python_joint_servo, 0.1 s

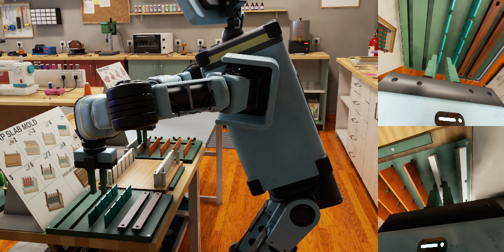R joints 96 49 -90 98 -102 80 -40, 497 -271 26, 0 0 -100, 100 0 0, 9. L joints 118 58 -112 112 -93 73 -36, 448 297 77, 0 0 -100, -100 0 0, 20. Torso joints 445. Base. Camera -27 1306 555, 19 -95 -26, -98 -19 -2
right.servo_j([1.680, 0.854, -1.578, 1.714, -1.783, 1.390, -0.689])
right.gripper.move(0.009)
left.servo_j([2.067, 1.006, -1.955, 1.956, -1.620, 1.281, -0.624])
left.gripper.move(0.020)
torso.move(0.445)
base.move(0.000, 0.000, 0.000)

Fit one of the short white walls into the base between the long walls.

right.servo_j([1.693, 0.859, -1.571, 1.727, -1.773, 1.407, -0.685])
right.gripper.move(0.000)
